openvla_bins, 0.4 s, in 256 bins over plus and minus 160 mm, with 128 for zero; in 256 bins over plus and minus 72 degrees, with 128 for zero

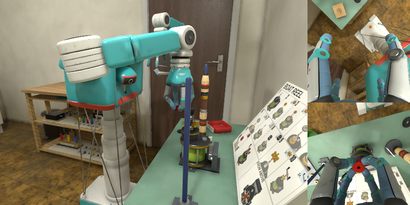R 84 13 599, 1 96 27, 98 -6 17, 20, tips 0 -16 122, 16 0 123, 0 17 123, -17 0 123. L 40 -199 948, 2 96 27, -33 26 -91, 126, tips 0 73 123, 73 0 123, 0 -73 123, -73 0 123. Base. Camera 372, -2 -96 -27

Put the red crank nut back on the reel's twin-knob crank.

154 138 120 128 130 128 10 128 128 128 128 128 128 128 128 128 128 128 128 128 128 128 128 128 128 255 128 128 128 128 128 128 128 128 128 128 128 128 128 128 128
